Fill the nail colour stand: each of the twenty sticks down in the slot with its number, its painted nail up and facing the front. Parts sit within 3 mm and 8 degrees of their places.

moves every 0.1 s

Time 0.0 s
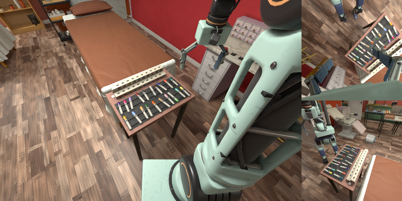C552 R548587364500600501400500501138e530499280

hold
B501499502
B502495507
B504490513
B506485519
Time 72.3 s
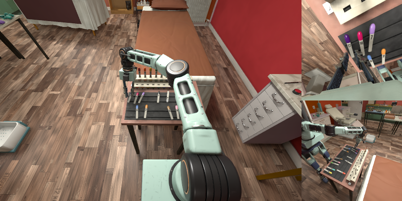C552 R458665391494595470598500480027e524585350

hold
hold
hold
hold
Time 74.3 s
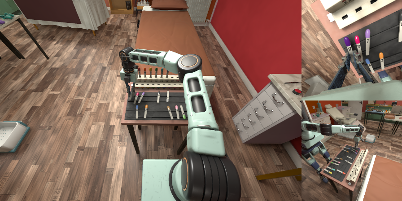C552 R463662393495599490598503481013e534578350

R534481513517498498500
R539484515517499498500
R540484516517499498500
R541484515516498498500
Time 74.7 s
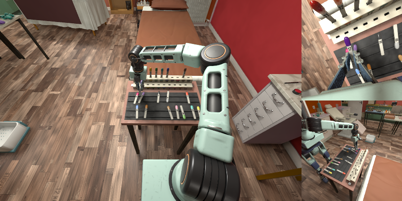C552 R479655400498599516599504484013e551565345

R541483516517498498500e537477481
R541483516517498498500e535480480
R540484515517499498500e532480478
R540487514517499498500e529482478
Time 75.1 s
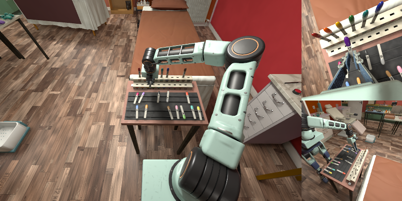C552 R497647406501591541599505488013e566555336

R540489514517498498500e528485478
R541492514517498498500e528490478
R541495514517499498500e528497479
R541496515518499498500e529506481
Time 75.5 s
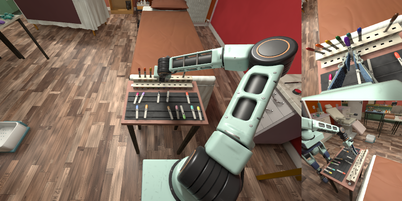C552 R515644412502578563600504491013e579551326

R541497515518498498500
R540499518518498498500
R537499521518498498500
R532500523518499498500
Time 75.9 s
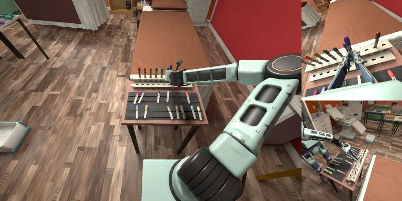C552 R532644420502559581600503495013e591558319

R525501522518499498500
R514503517518498498500
R505505511518498498500
R502507505515499498500
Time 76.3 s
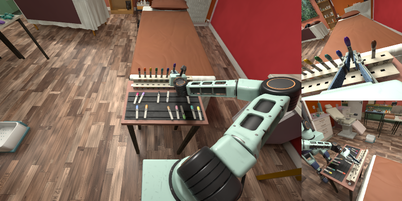C552 R538646427502537593600501498013e599577316

R500508502511499499500
R499506501
R499505500502500500500
hold
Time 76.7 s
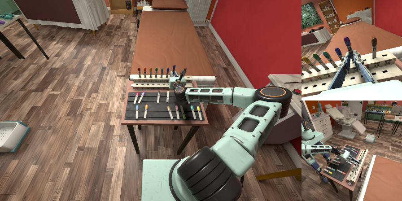C552 R538649427502529596600501498013e600586315

R500502500
hold
hold
hold
R500502500
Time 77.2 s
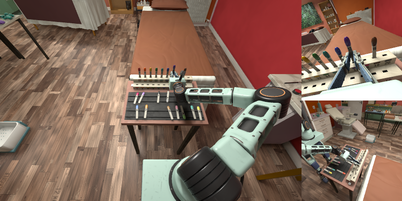C552 R538649427502529596600501498013e600587316

R499505500
R499507500500499500500
R500508500
R500509500
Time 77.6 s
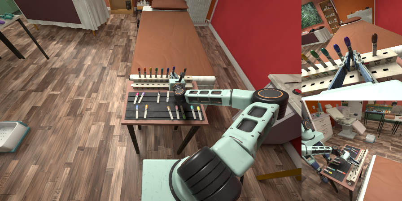C552 R538652427501529596600500499013e600589316

R500509500
R500508500
R500506499
hold
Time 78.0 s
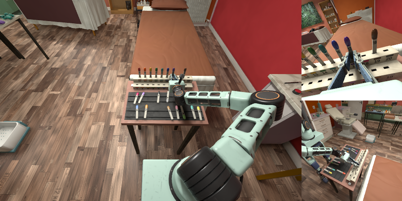C552 R538655427501529596600500499013e600592316

R500501500
hold
hold
R500501500500500500514
hold
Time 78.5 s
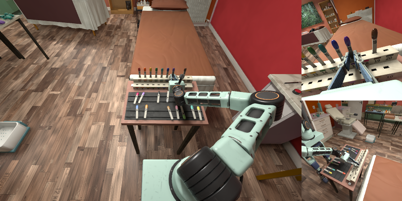C552 R538655427501529596600500499019e600592316

hold
hold
R500499498
R500497494499500500500
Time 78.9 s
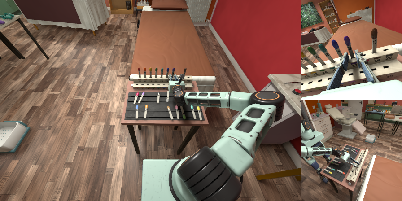C552 R538655426501529596600500499027e600592315

R500495488495501500500
R499494482488501501500
R496495480483501501500
R492497481481501501500
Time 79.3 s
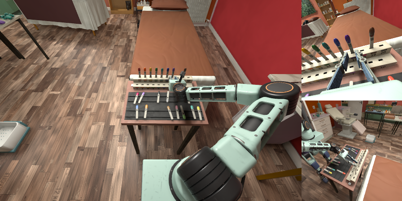C552 R536653419502546589600501497027e600580315

R489500483480501501500
R487502484480501501500
R486503484480501501500
R486504485480501501500
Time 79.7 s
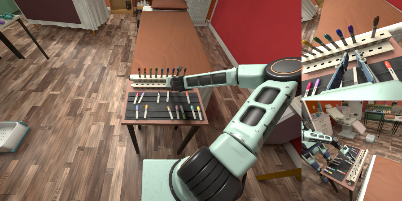C552 R531654412501570572600502496027e593561318

R486504485479501501500e475468509
R486504485479502501500
R486504485480502501500
R486504485480501501500
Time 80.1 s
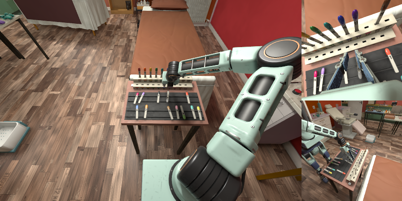C552 R524655405501588548600502493027e582549323

R486504485480501502500e487503512
R485505485480502502500e490512514
R485506485480502501500e489515516
R485505485480501501500e488518517
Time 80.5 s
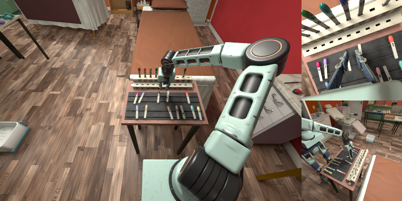C552 R518657399500598520600502490027e577552328

R486506485480501501500
R486508485480501501500
R486510486480501501500
R487513488481501501500
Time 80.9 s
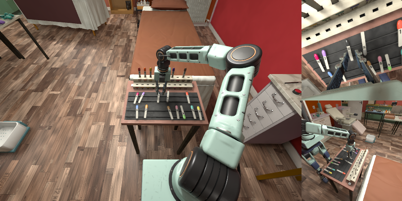C552 R512660393498600490599501489027e570561336

R491514492482502501500
R495512495484501501500
R497509498489501501500
R499505499
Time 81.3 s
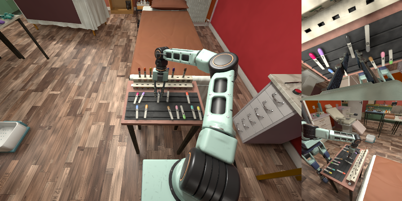C552 R509665391495596471599501487027e562572343

hold
hold
R500500500500500500500
hold
hold
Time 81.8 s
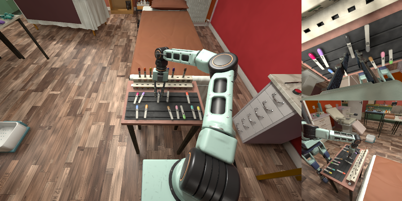C552 R509665391495596471599501487027e562572343

R500507501
R500512501
R500513500
R500509500500500499482
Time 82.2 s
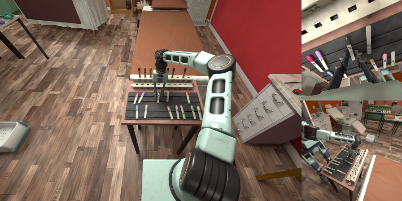C552 R509669391495595471599501487027e561575344

R500506500
hold
hold
hold
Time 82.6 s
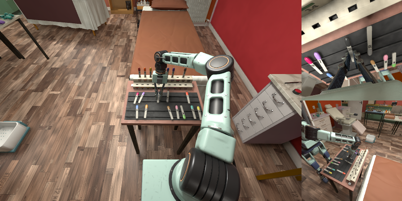C552 R509671391496595471599500487013e561575344

hold
R500495501503500500495
R502488501507500500500
R507479502512499500500
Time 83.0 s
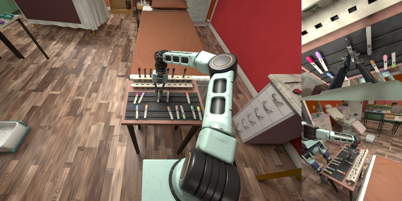C552 R509668391496597476599500487013e563572342

R514474506516499499500e527468480
R522475511518499499500
R528480515518499499500
R532483517519499499500
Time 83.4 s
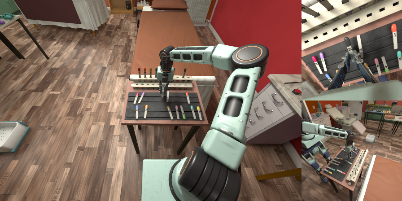C552 R518659396499600501599502489013e574559333

R534482518519499499500
R534481517519499499500
R534482517519499499500e522481470
R534483517519499499500e520485471
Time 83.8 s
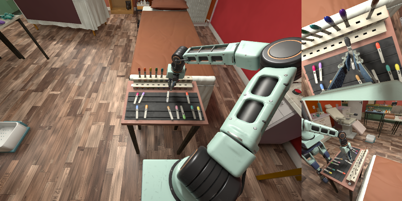C552 R533651403500595530600503491013e585548320

R534485517519499499500e517487473
R534488516519499498500e516491475
R534491516519499498500e518498477
R534494516519499499500e523509478
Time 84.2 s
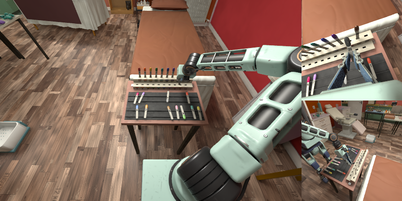C552 R548645411502583556600502493013e592545309

R533497516519499499500e529523479
R533498520520499499500e533538479
R531498524520499499500e533549480
R527499524520499498500e531560481
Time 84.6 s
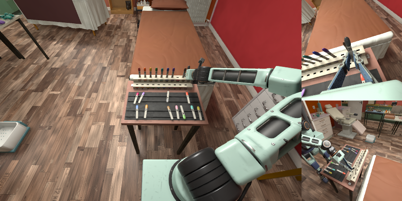C552 R563644419502564577600503495013e605559300

R521500523520499498500
R512502518520499498500
R505505511520499498500
R502506506517500498500
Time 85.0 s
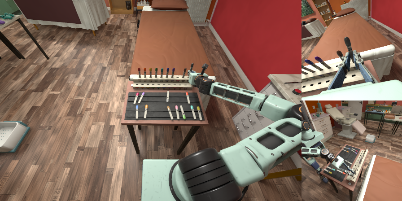C552 R569645426502541591600501497013e613588293

R501507502513500499500
R500507501
R500506500
R499504500
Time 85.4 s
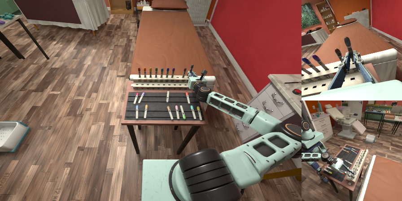C552 R569648426502530595600501498013e613603288

hold
hold
hold
R500503500501500499500
